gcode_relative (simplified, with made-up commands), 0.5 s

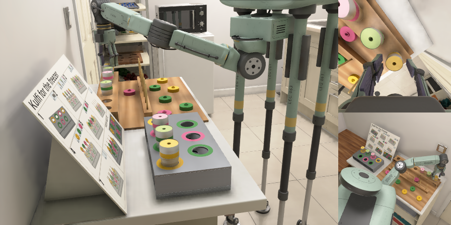R 584 -517 980, 0 1 -100, 37 -93 -1, 60. Base. Camera 1209 808 1296, -54 -75 -37, -80 60 -4

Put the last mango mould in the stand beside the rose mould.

G91 G1 X-0.2 Y0.0 Z-12.6 A0.0 B0.0 C0.0 S37.6
